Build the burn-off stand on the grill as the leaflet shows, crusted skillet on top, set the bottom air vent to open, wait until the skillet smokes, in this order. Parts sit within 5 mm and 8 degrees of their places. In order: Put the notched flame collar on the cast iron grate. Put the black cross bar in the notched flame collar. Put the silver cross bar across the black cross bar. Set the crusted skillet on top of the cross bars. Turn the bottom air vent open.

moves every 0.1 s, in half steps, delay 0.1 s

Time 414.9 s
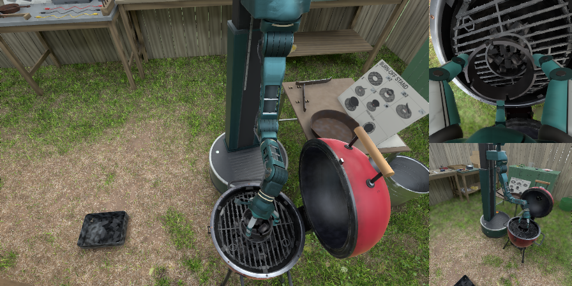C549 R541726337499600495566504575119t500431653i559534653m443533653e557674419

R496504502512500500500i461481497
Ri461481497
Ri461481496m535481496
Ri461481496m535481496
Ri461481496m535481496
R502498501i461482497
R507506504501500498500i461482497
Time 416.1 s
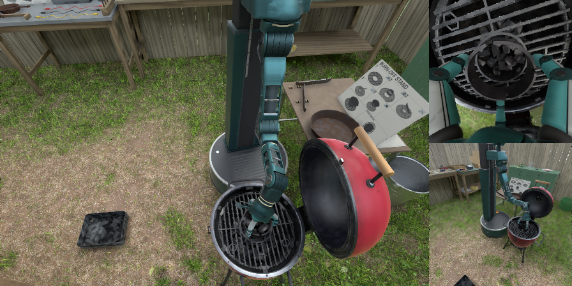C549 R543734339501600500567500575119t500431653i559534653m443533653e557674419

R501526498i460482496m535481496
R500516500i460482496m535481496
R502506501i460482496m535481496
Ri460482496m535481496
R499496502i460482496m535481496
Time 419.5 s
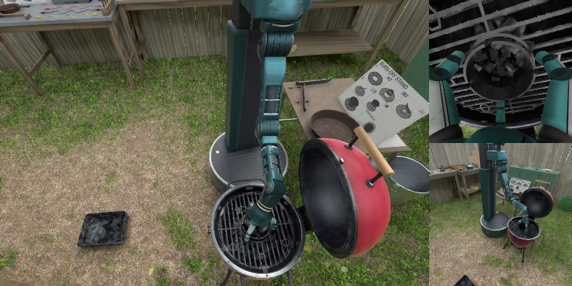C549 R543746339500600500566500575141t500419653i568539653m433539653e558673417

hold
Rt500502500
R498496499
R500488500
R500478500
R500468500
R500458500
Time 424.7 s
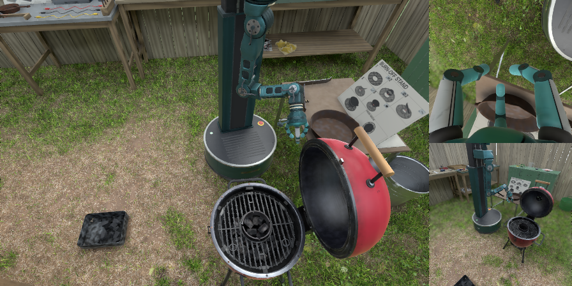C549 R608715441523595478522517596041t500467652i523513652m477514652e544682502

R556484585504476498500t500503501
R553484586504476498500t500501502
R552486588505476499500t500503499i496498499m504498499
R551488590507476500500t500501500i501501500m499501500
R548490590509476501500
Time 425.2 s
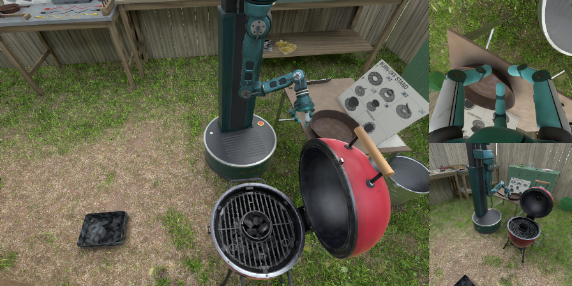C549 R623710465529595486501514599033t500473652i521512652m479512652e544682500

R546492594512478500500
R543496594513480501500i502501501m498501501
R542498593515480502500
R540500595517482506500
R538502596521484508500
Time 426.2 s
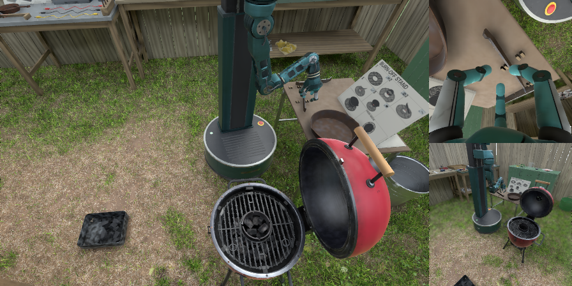C549 R643710517515595525472480594038t500472652i524514653m476514653e569679504

R513504541513496510500
R506502520509498505500
hold
R500500500
R500500500
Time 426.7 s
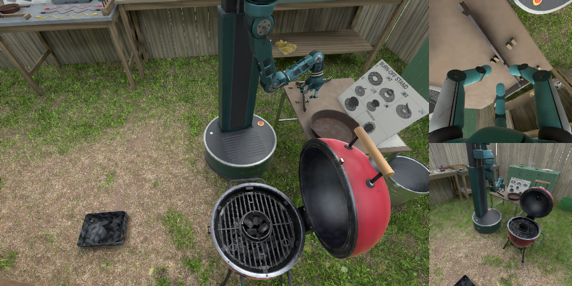C549 R645711525509594533472470591038t500472652i524514653m476514653e576677506

R500502500
R499508506
R496518514
R495532511
R499540506500498500500
R499542502
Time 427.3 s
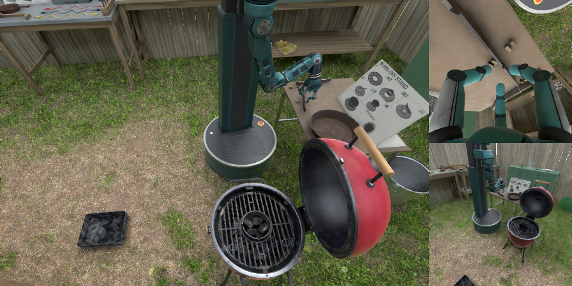C549 R644716527508594533472470591038t500472652i524514653m476514653e574678506

R499538502
R500530500
R500522500
hold
hold
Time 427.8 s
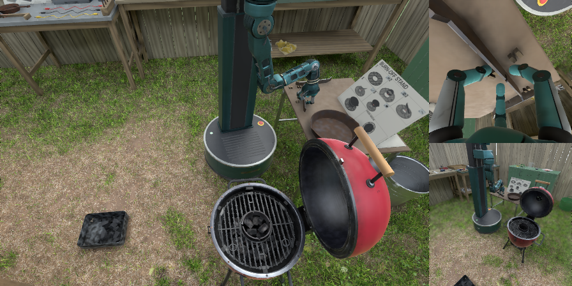C549 R644725527508594533471470591038t500472652i524514653m476514653e572678506

R500500500
hold
Rt500502500i497498500m503498500
Rt500505500i495497500m505497500
hold
Rt500505500i495497500m505497500
Rt500505500i495497500m505497500
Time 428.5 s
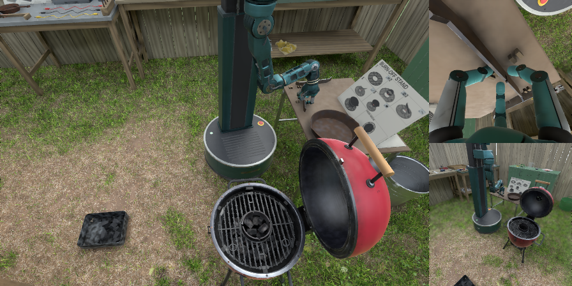C549 R644725527508594533471470591030t500476652i520512653m480512653e572678506

Rt500505500i495497500m505497500
Rt500505500i495497500m505497500
Rt500505500i495497500m505497500
Rt500505500i495497499m505497499
Rt500499500i495497499m505497499
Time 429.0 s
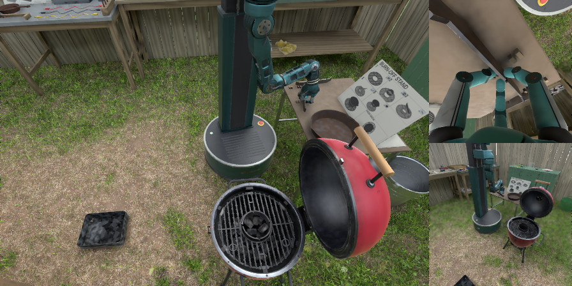C549 R644725527508594533471470591014t500484653i513507653m487507653e572678506

Rt500498500i500500499m505497500
Rt500504498i495497497m505497497
Rt500512495i486492492m513492492
Rt500520490i476486484m522487483
Rt500522487i471483477m526485478
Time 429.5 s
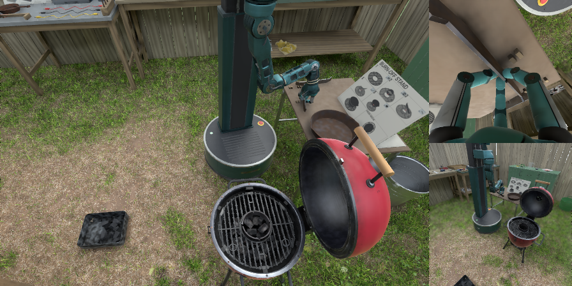C549 R644725527508594533471470591007t500487651i511506652m492504651e572678506

Ri471483477m524486480
hold
Rt500516490
hold
hold
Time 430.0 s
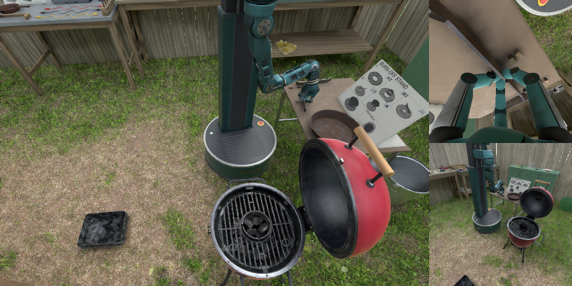C549 R644725527508594533471470591000t500493649i511506652m495503650e572678506

hold
hold
hold
R501496498
hold
hold
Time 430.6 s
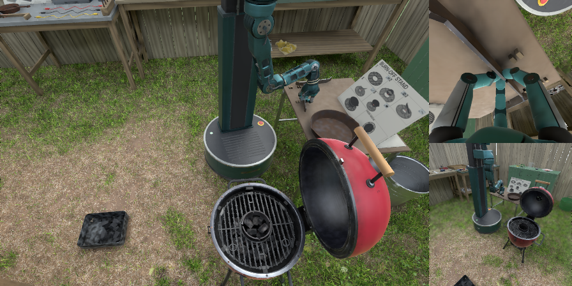C549 R645725527508594533471470591000t500493649i511506652m495503650e572678506

hold
R500478500
R498454499
R497434489498500496500
R492426474493498493500
R485442444488496486500
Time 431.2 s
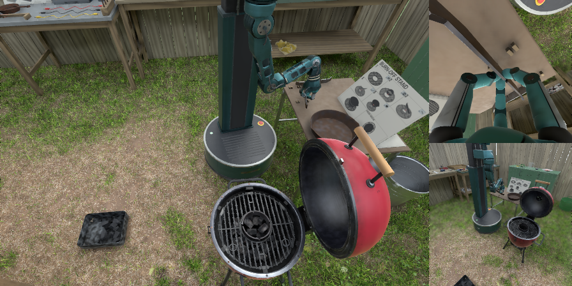C549 R644716526509594532471471591000t500493649i511506652m495503650e573678506

R476468417482496480500
R468488403476496481500
R467496400475498483500
R466498402478502486500
R462496404478506489500
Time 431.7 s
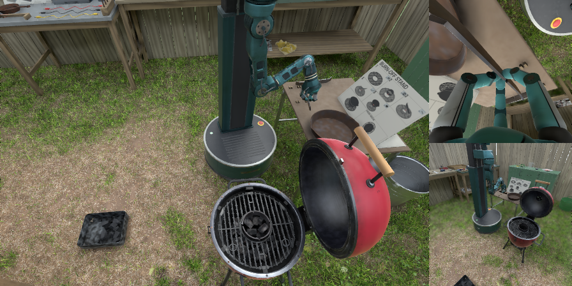C549 R638708504524596516465493593000t500493649i511506652m495503650e560681501

R460496405481510493500
R457496406483512497500
R454496406485516498500
R453496408487520499500
R449498410490522501500
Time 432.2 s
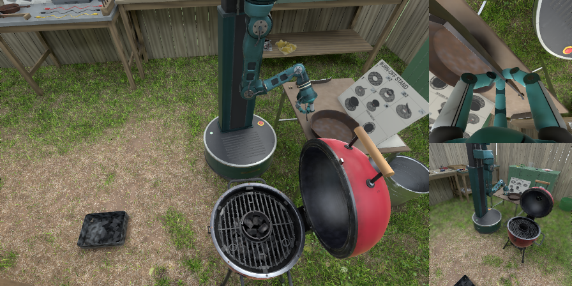C549 R627707477530595498474511596000t500493649i511506652m495503650e545682499

R446500411492524502500
R444502412493526503500
R443504413496530502500
R439506416496532502500
R436508417498532503500
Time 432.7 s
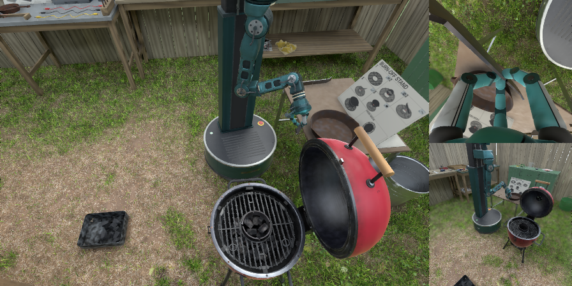C549 R612708452526595485497516599000t500493649i511506652m495503650e540681503

R434512420501532503500
R433514422503532502500
R431516425503532502500
R430518427504532500500
R426520429507532500500
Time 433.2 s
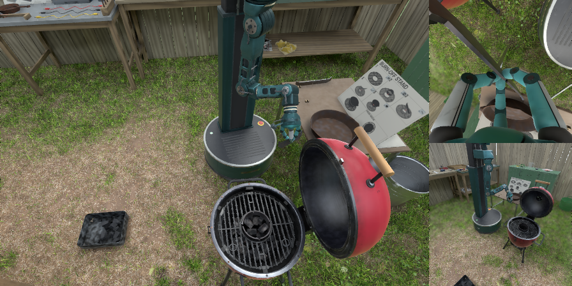C549 R593711430519596480525515596000t500493649i511506652m495503650e544682504

R423522430508532498500
R421524433510532499500
R420522435511530497500
R418522438513528494500
R414524441514528492500
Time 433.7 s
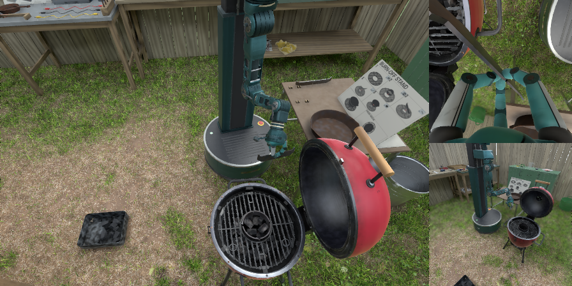C549 R569719410516598485554504584000t500493649i511506652m495503650e551682493

R412524444515526491500
R410522448516526489500
R408520451517526487500
R409520454517524484500
R415518460515520483500
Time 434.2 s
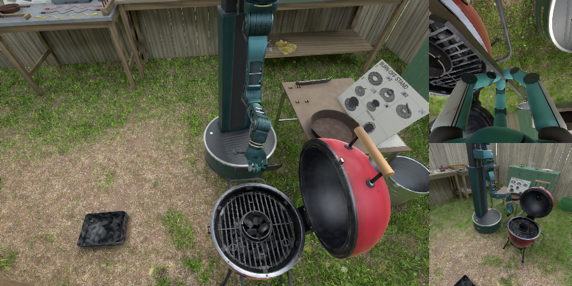C549 R547725397524597495571486569000t500493649i511506652m495503650e548679477

R424514468514518485500
R440510475512514488500
R457506483508510491500
R476502490
R492498498500502500500
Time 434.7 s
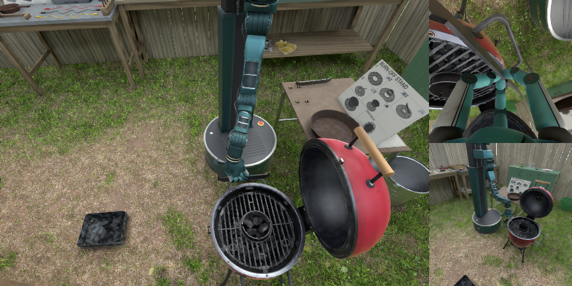C549 R529729389537593503577468555000t500493649i511506652m495503650e539673462

hold
R502498501
hold
hold
hold
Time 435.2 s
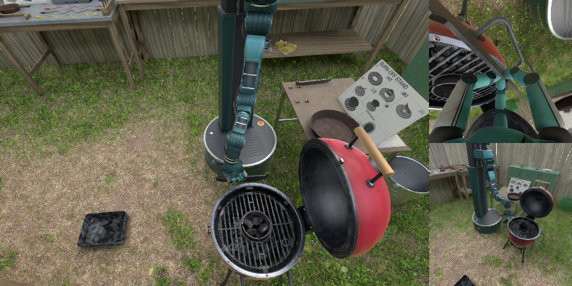C549 R528729389537593502578468554000t500493649i511506652m495503650e538672461

R500500500
hold
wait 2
B503500500
B513500500
B527500500
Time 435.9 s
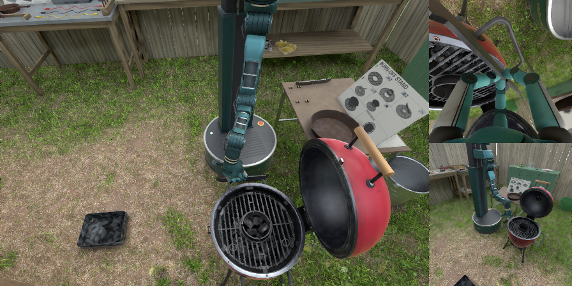C549 R528729389537593502578468554000t500493649i511506652m495503650e539672461

B540500500
B551500500
R501500498 B557500500
B560500500
B558500500
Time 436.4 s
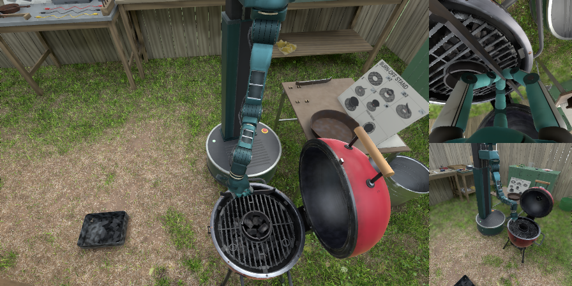C549 R534729363537593502578468554000t500493649i511506652m495503650e545672432

B554500500
B545500500
B534500500
B520500500
B508500500
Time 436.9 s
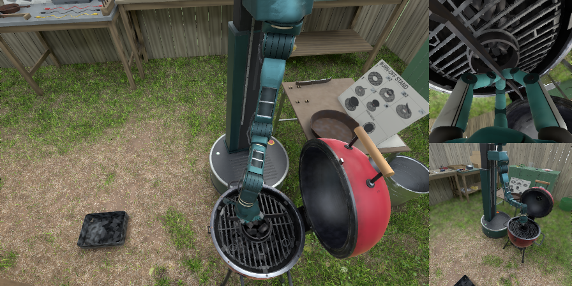C549 R539730340537593503578468554000t500493649i511506652m495503650e549672412

hold
hold
hold
hold
R501504498506500501500
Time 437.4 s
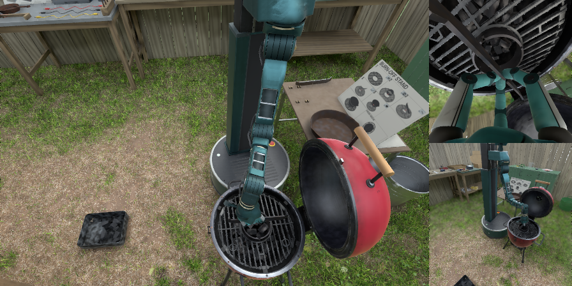C549 R539729338537593502578468554000t500493649i511506652m495503650e550672410

R501508498513500501500
R500518496513500501500
R500526496511502502500
R501524498
R500516500
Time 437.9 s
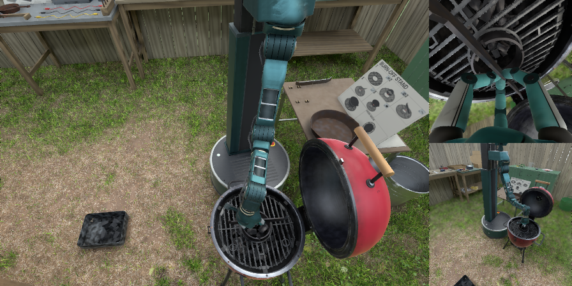C549 R540734338536593511578464550000t500493649i511506652m495503650e549669405

R500506500
R500500500
hold
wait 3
R498500499501498498500
R498502499502498497500
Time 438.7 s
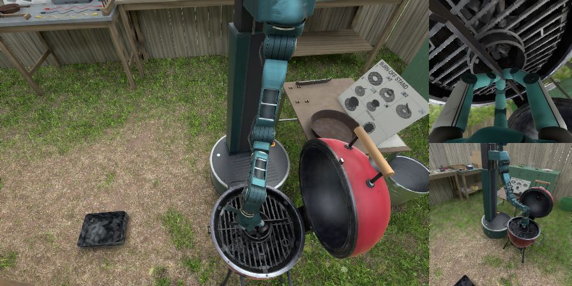C549 R540736338536593511579464550000t500493649i511506652m495503650e549669404

R498504499
R499508502
R500510500
R502510501
R500508500
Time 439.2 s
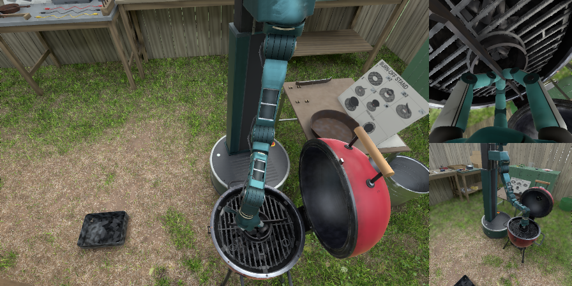C549 R539738338537592512578462550000t500493649i511506652m495503650e549668403

R500510500
R500510500
R500510500
R500508500
R500508500
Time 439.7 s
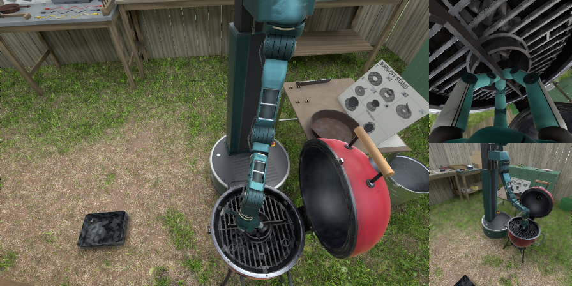C549 R540742338537592512578462550000t500493649i510506652m495503650e549668403

R499508502
R499508502
hold
R500500500
hold
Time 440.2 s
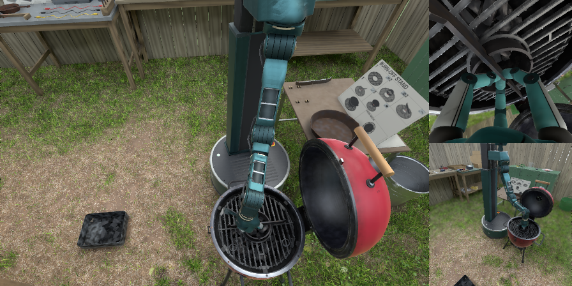C549 R540742338537592512578462551000t500493649i511506652m495503650e548667402

hold
hold
hold
hold
R501502503t500513491i474485480m520488483
Rt500504497i485492490m509495493
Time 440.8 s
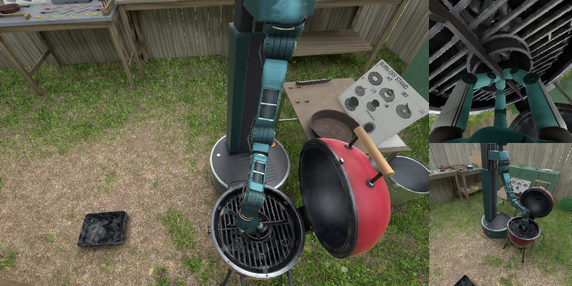C549 R540742338537592512578462550000t500493649i511506652m495503650e548667402

Rt500493502i500500498m495503500
Rt500489504i505503501m489506503
Rt500488504i506503501m488507504
Rt500491503i505503501m489506503
R500494500t500497500i502501500m496502501
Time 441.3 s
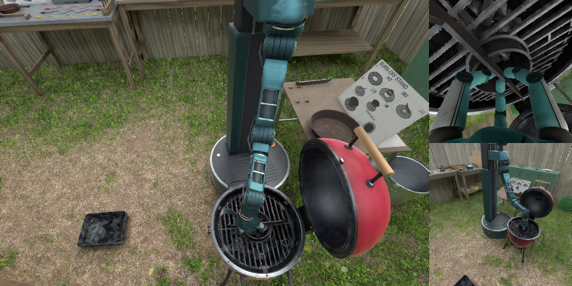C549 R540742338537592512578462550019t500482653i515509652m485509652e548668402

R500486500t500501500m501500500
R500478500
R500468500
R500460500
R500458500
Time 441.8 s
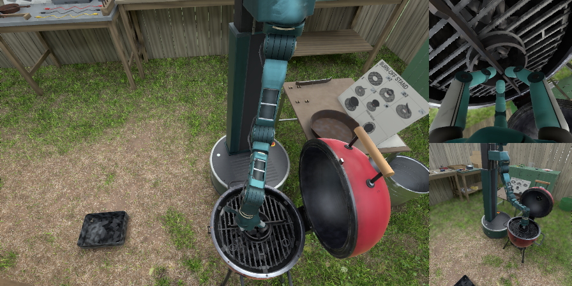C549 R540737338537592512578463551021t500481653i516509652m484509653e549668404

R501462498
R501468498
R500478500
hold
hold
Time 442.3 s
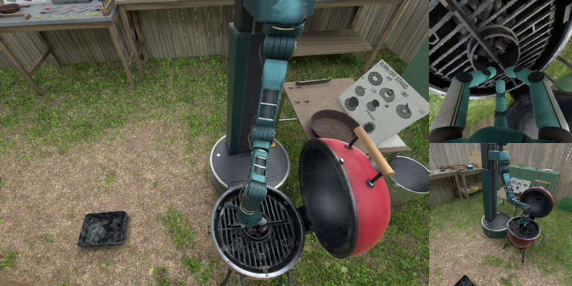C549 R540728338537592512578463550021t500481653i516509652m484509653e549669404

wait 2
B497500500
B490500500
B479500500
B467500500
R501496503500500500500 B456500501
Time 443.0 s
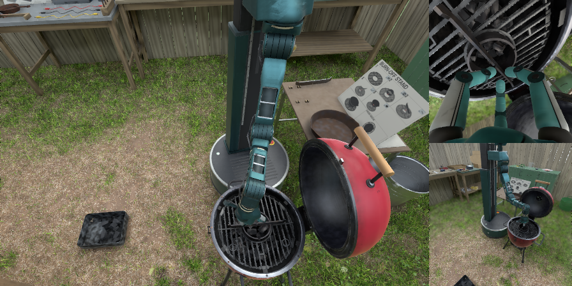C549 R539729342537592512578462550021t500481653i516509652m484509653e548669408

B448500501
R499498502 B442500501
B438500501
B435500501
B435500501
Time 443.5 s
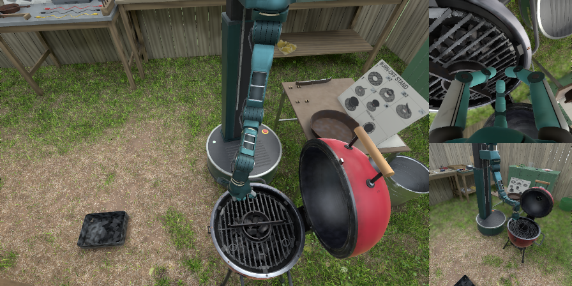C549 R532728374537592512578462551021t500481653i516509652m484509653e540669444

B436500501
B440500500
B447500500
B454500500
B463500501
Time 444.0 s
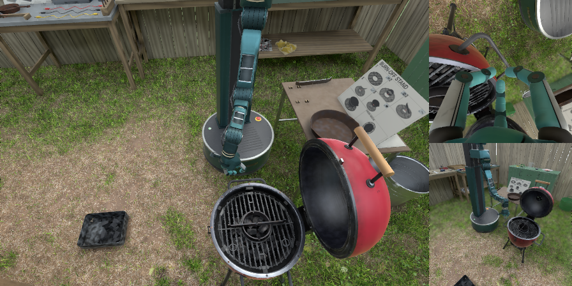C549 R525728403537592512577462551021t500481653i516509652m484509653e534669469

B474500501
B485500500
hold
hold
hold
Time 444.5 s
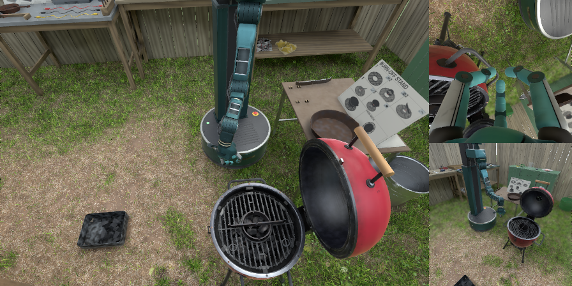C549 R523728416537592512577462551021t500481653i516509652m484509653e532669482

hold
hold
R522498506497498505500t500496500i503502500m496502500
R546498514492496509500t500491500i507504500m492505500
R565498523489494514500
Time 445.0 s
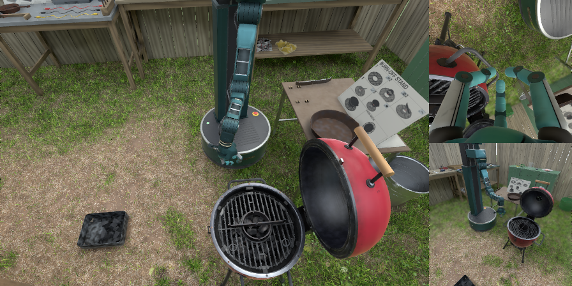C549 R524728416535593512578464552021t500481653i517510652m484509653e533669483

R580498530486494515500
R591498535483492516500
R595496537483490516500
R597496540483488513500
R595496544483488508500
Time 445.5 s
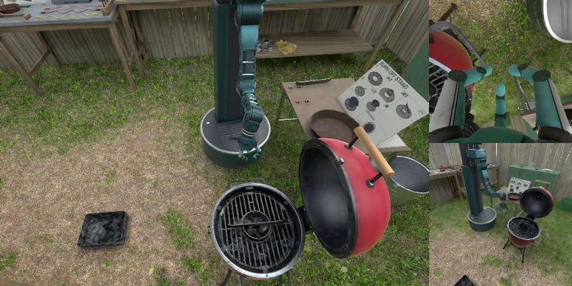C549 R546727423521598500578484561038t500473653i523513652m476514653e544678500

R594496546484488507500
R593494547485488505500
R591494551485486502500
R587494553486484501500
R585494557489484498500
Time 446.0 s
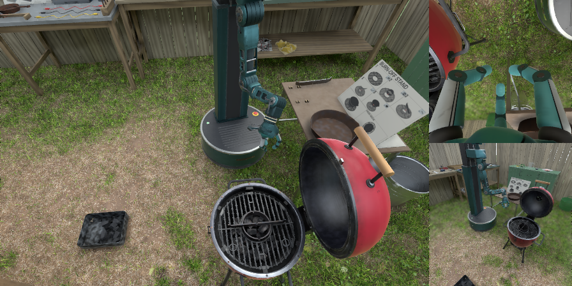C549 R572726436514598486570500571038t500473653i523513652m476514653e548681515

R586494559490484497500
R583494560492484498500
R582494562493484496500
R578492564496482495500
R576492567497482493500
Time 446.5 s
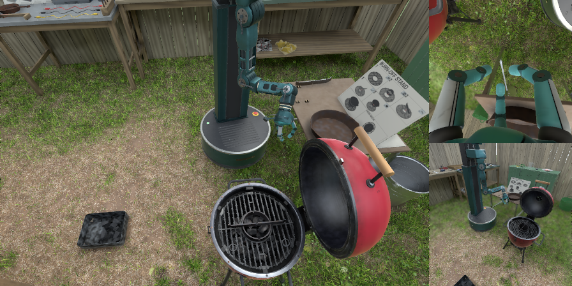C549 R595724452518596478559507580038t500472653i523513652m476514653e547682522

R575492569499482495500
R571492572500482496500
R570492573501482494500
R568492577503482495500
R565492577504482498500
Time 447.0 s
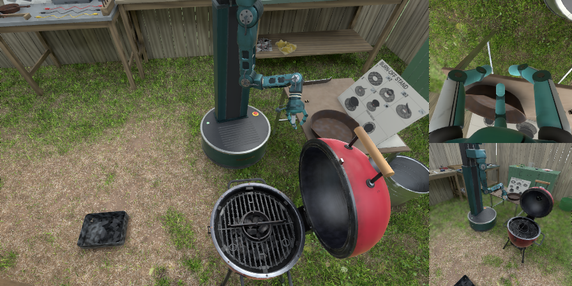C549 R616722472525594479545507589038t500472653i523513652m476514653e549682523

R564490579504482498500
R562490582505482496500
R559490583504482498500
R554492584504482498500
R553490586505482499500
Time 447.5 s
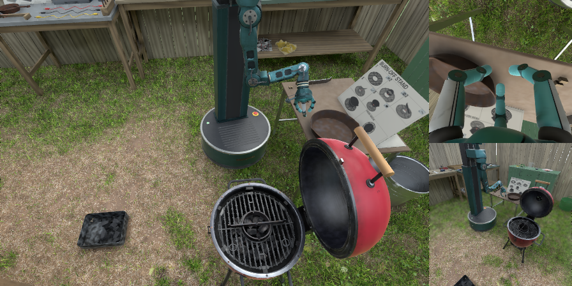C549 R633719494530594486530505595038t500472653i523513652m476514653e557681525

R552490588505482499500
R548490590503484499500
R545490591503484499500
R543490592504484500500
R540490592504484500500
